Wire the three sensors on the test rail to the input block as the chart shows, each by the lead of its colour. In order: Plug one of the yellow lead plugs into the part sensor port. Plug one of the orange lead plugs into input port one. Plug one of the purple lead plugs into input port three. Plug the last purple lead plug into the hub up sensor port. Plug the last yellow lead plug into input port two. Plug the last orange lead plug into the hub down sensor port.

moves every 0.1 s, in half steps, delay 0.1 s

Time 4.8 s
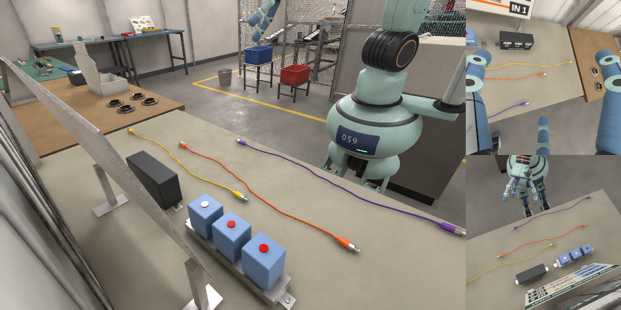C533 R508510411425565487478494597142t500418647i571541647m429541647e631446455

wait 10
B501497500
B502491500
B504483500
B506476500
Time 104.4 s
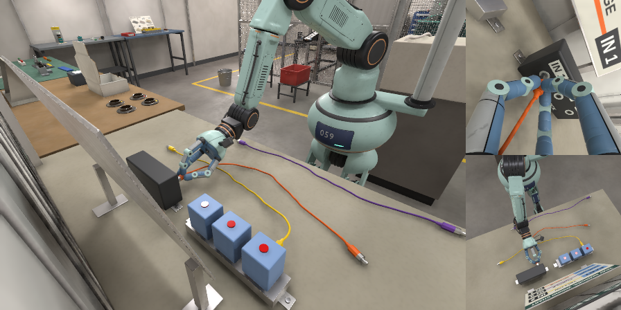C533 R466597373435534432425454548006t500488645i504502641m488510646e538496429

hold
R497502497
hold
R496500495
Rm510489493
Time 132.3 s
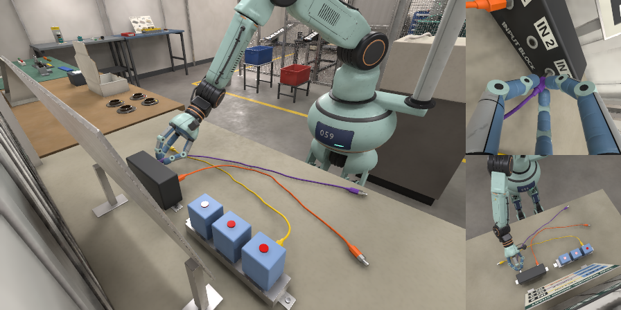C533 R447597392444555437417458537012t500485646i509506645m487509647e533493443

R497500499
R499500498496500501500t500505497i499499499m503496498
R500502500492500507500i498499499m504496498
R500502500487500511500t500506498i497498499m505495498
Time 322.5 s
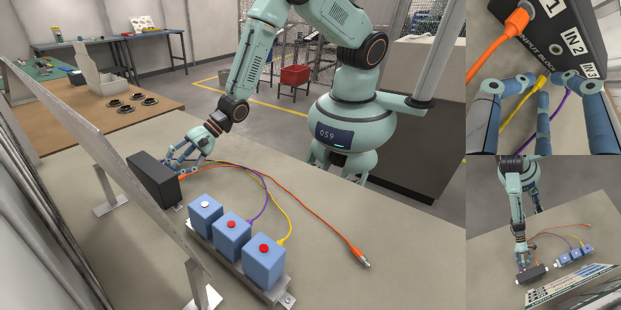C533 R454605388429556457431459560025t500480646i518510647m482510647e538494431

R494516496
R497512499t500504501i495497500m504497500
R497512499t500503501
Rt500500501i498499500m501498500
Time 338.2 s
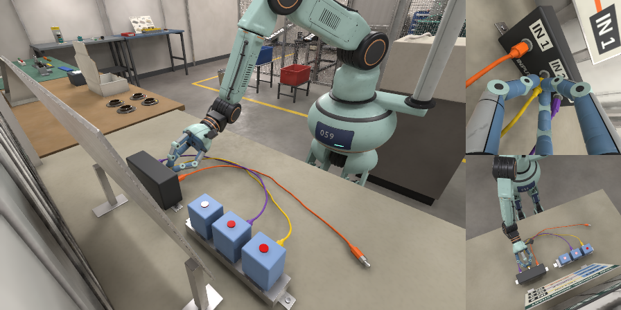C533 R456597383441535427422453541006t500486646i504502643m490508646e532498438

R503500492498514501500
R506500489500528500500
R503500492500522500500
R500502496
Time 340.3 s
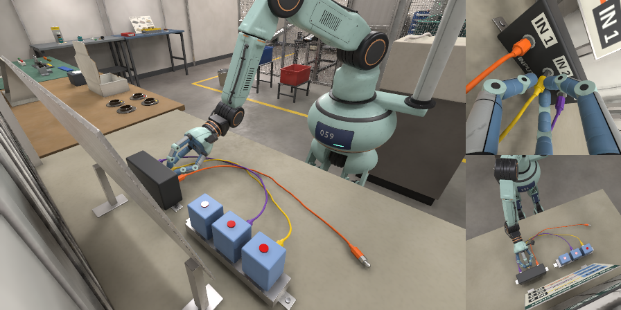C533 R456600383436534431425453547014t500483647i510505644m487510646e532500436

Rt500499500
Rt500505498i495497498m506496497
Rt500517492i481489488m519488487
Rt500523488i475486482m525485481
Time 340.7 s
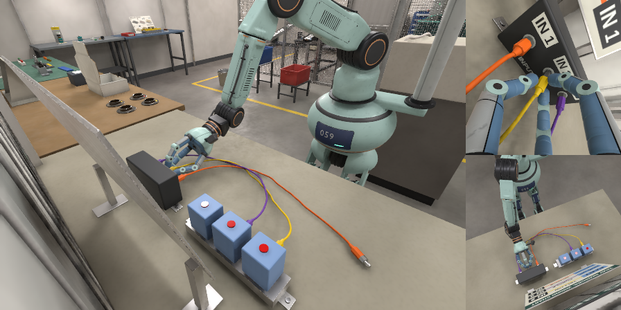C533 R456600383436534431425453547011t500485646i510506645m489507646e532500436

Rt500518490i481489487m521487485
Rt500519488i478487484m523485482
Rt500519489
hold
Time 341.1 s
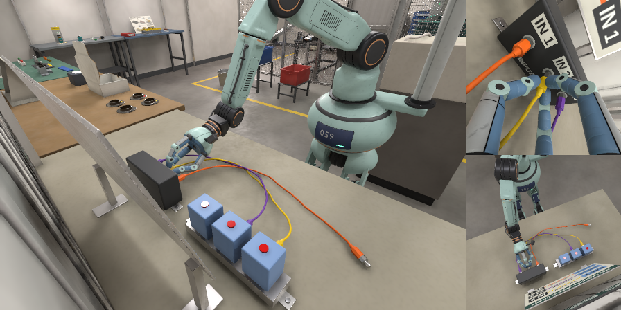C533 R456600382436534431425453547009t500487646i510506645m490508646e532500436

Rt500521487i475486480m525482479
R500502500500502500500t500525484i471483475m529480474
R499502496500508500500t500526483i470483473m530479472
R499502492502512499500
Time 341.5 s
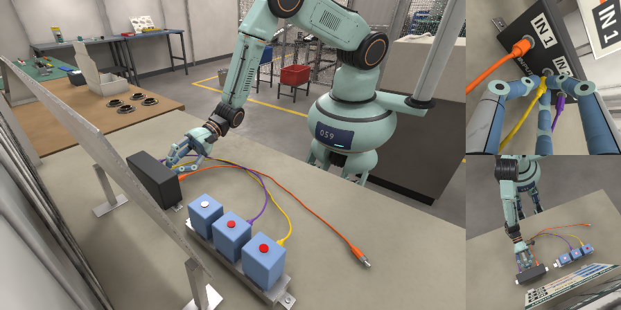C533 R456600382434533433426453549009t500487646i510506645m491508645e532500435

R496502491502510499500
R491502488
R487502488
R484502487
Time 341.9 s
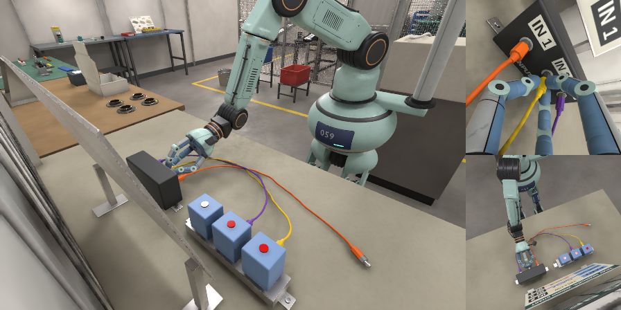C533 R455599381431534436428453552008t500487645i510505644m491508645e533499433

R483500483
R483502483
R487502488t500526483i471483475m530480473
hold
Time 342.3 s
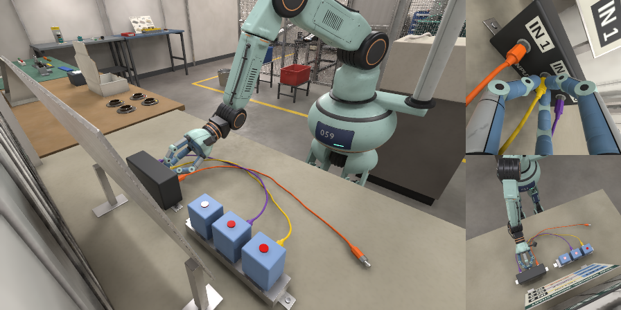C533 R454599381431534436428453552008t500487645i509505644m490508645e533500433

R493502492
R497504497
R498504501
R500504500
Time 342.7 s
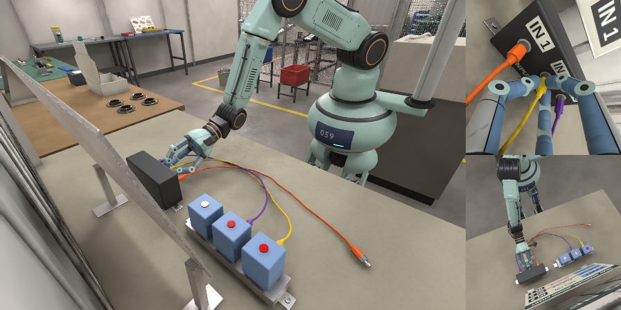C533 R455599381431534436428453552008t500487645i510505644m491508645e533499433

R500504500
hold
hold
R500500500500500500500
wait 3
Rt500516491i480489486m519486486
Rt500503499i496498498m504497498
Rt500498500i501501500m499501500
Rt500497500i503502500m497502500
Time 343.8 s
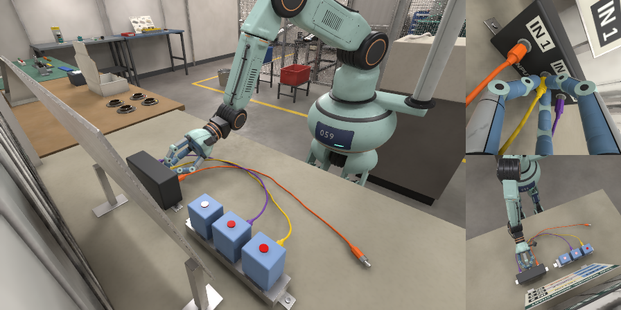C533 R455599381431534436429453552011t500486646i511506645m490509646e533499433

Rt500497500i503502500
Ri502501500
Rt500499500m498501500
Rt500498500i502501501m496500501
R501498502502500499500i503502501m496500501
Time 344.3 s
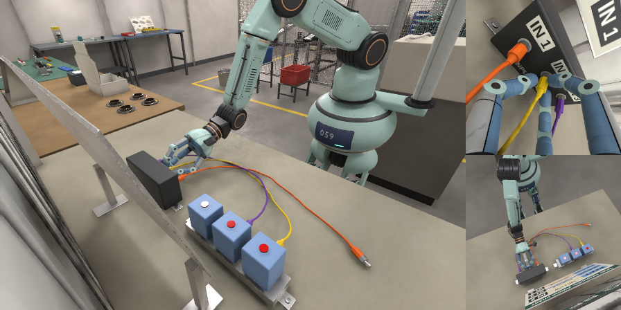C533 R455599381431534436429453552019t500482646i514508645m485511646e533499433

R506496504505500496500t500498501
R515490505507498491500i503502501m498500500
R531480503513492484500
R547468495519486482500t500499500m499500500
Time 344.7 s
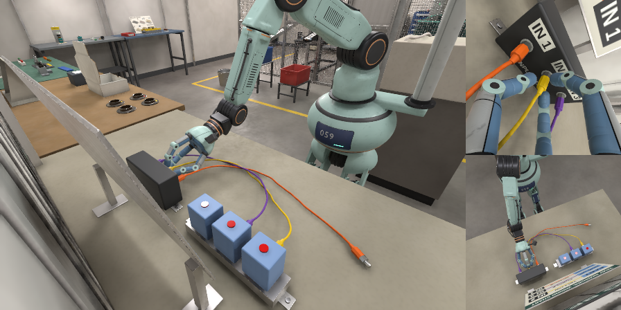C533 R458597382435542436424455547024t500480647i517510646m483511646e536493434

R567462478524480478500
R582464462527472475500
R590462450527466477500m502497499
R595466446529462480500
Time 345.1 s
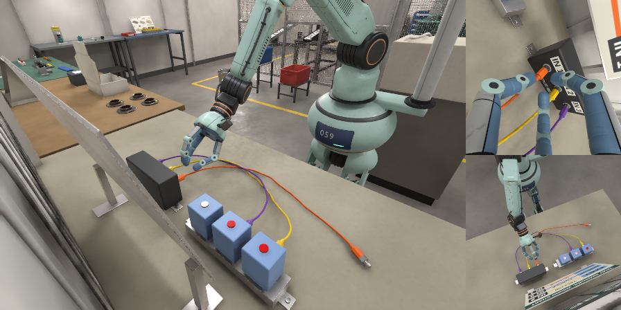C533 R476590375456563436411461523025t500479647i518510646m482511647e548478435

R597472445527462485500
R600480442523462487500
R604492441518462491500
R605500440515464494500
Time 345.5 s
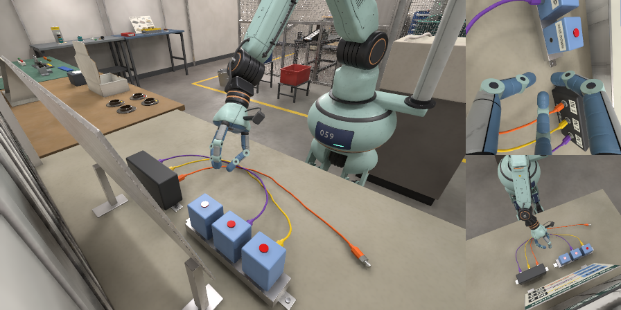C533 R498585363479576439406467491025t500479647i518510646m482510646e558471432

R607502437511464496500
R607506439507462497500
R602512443501464497500
R595518446493468498500
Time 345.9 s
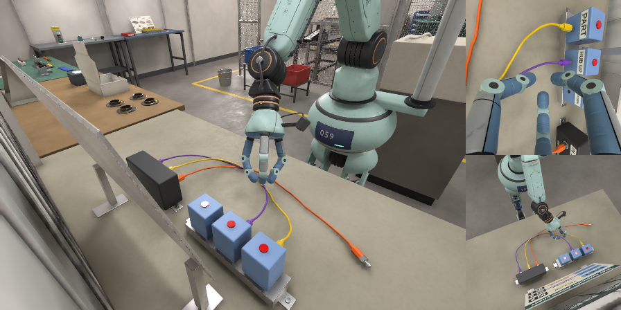C533 R524587349498579439412469463025t500479647i518510646m482510646e565470426

R592526449484468498500
R586532452478470498500
R581536454473472496500
R578536457470474494500
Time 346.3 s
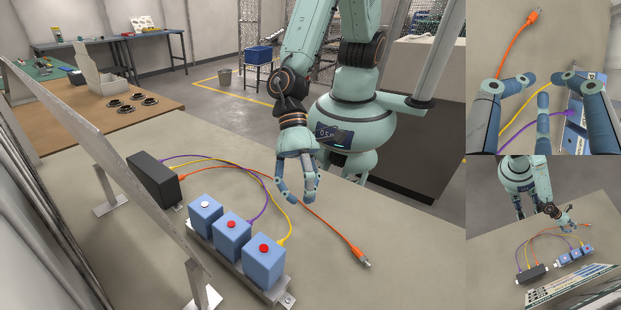C533 R543594338514568428421464450025t500479647i518510646m482510646e565475418

R568532461473476496500
R558528467476480494500
R541520478483486496500
R525512486490492497500
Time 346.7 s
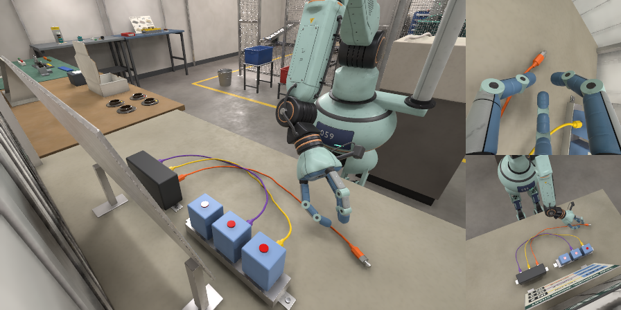C533 R555599332526557422427459446025t500479647i518510646m482510646e562484411

R510504494495496498500
R502502499
hold
hold
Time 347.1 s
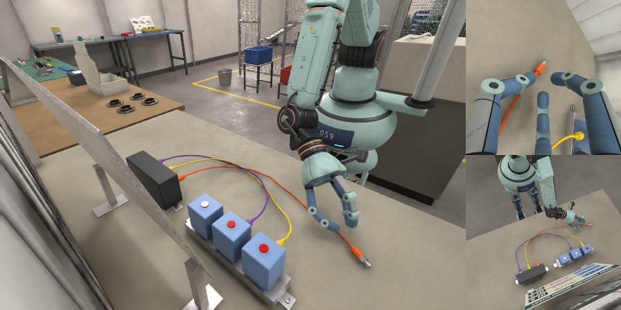C533 R556599331527556421427459446025t500479647i518510646m482510646e561485410

R502504493
R503508486
R508514476500498500500
R511518468
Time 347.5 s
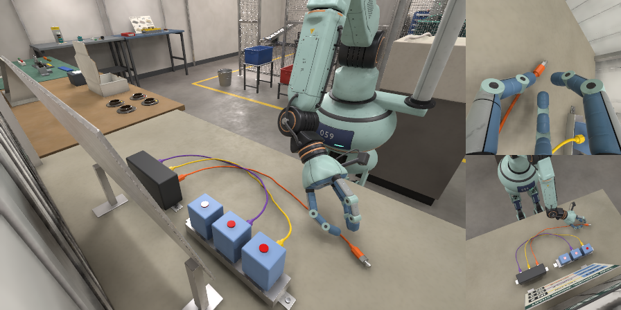C533 R557601327528556422428459445025t500479647i518510646m482510646e562487408

R512520465500498500500
R510522470500498500500
R507522478
R505520485
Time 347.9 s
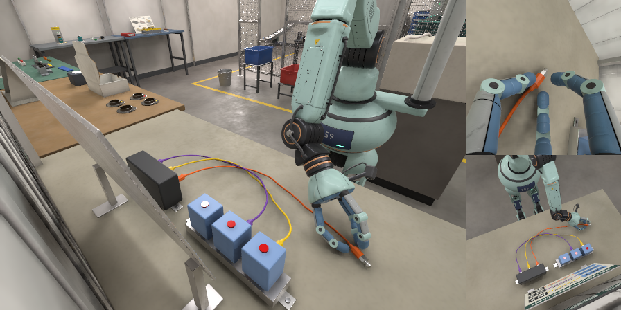C533 R559606321529556422428459444025t500480646i518510646m482510646e562493403

R503514492
R500514496t500503501i496498501m503498501
Ri496498500
R499512498t500501502i496497500m502497501
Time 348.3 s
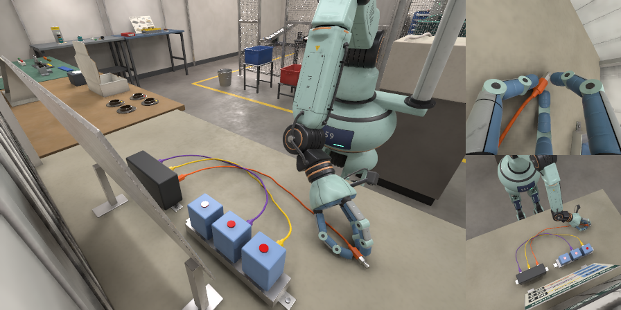C533 R559607321529555422428458444017t500486645i515509647m487511646e562494402

R499512498t500498500i497498498m500496498
R499512498t500500499i495497496m504493496
R499512498
Rt500501500i496498498
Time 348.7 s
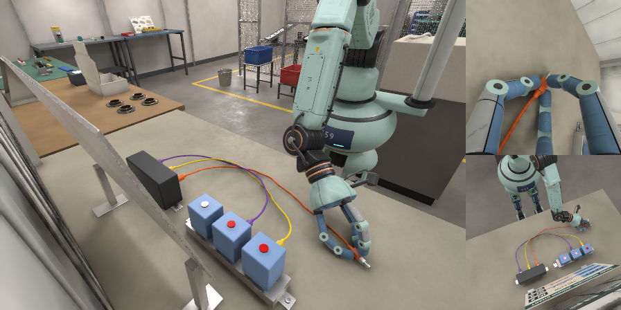C533 R560607321529555422428458444011t500487644i510506643m488511645e562495402

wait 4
R497508499
R497506499
R497502499
R497498499t500500501m503492498
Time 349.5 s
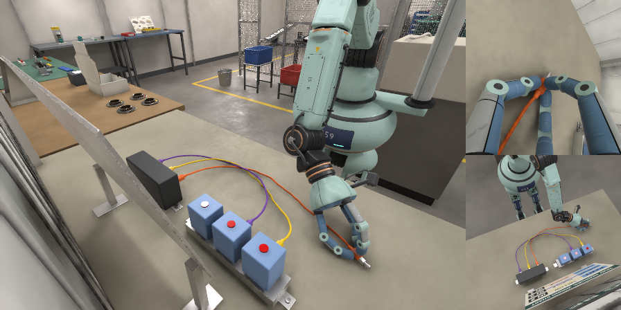C533 R559607321529555422428458444010t500487644i508505643m488511645e562494402

R500492500
R500488500
R500484500i502501502m502496499
R500482500m501498499
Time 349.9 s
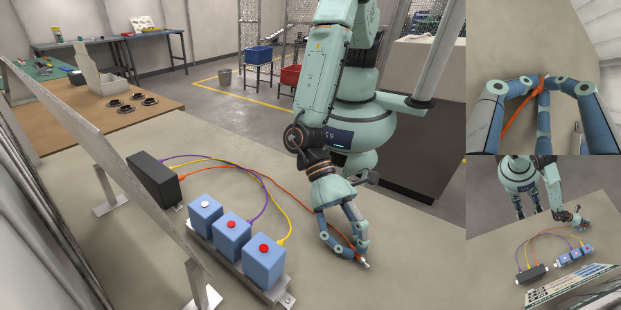C533 R559605321529556422428459444011t500485646i509505643m487508646e563492403

R500480500
R500480500
R500482500m503496499
R500486500
